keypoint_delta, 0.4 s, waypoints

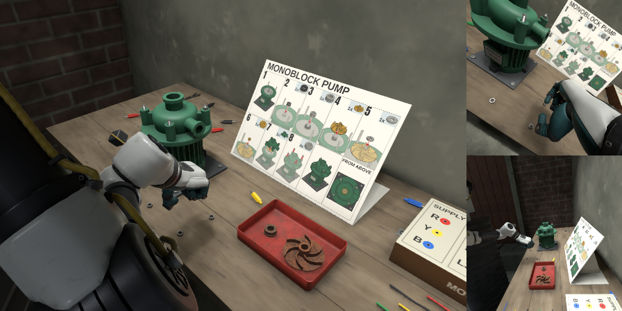R -118 506 563, -13 99 11, 65 0 76, 12, tips 17 27 107, 18 66 108, 6 43 74, -10 40 66, -21 40 59. Base. Camera 592, -1 57 82, 100 1 0

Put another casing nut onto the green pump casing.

R496542474496499499502499506t500500500i500499500m500500500r500500500l500500500 B500500500
